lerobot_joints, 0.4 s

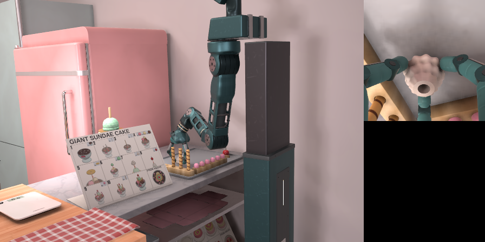R joints 30 9 105 37 -95 122, 434 -127 50, 0 0 -100, -79 -61 0, 49, tips 0 -32 152, 27 16 152, -30 17 152. Torso joints 751. Base. Camera -756 1314 563, 62 -76 -16, -78 -63 -4
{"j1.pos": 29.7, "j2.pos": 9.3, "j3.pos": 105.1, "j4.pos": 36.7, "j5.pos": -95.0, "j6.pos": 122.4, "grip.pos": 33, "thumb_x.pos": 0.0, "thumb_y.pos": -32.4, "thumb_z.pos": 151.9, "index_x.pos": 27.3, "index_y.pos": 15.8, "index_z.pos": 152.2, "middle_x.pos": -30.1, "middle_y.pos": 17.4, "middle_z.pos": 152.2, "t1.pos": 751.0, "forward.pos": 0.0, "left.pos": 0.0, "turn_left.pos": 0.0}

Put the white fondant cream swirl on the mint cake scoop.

{"j1.pos": 22.5, "j2.pos": 16.7, "j3.pos": 111.4, "j4.pos": 34.9, "j5.pos": -102.6, "j6.pos": 135.6, "grip.pos": 23, "thumb_x.pos": 0.0, "thumb_y.pos": -28.0, "thumb_z.pos": 150.7, "index_x.pos": 21.2, "index_y.pos": 12.2, "index_z.pos": 150.2, "middle_x.pos": -25.4, "middle_y.pos": 14.6, "middle_z.pos": 150.7, "t1.pos": 751.0, "forward.pos": 0.2, "left.pos": 0.0, "turn_left.pos": 0.0}
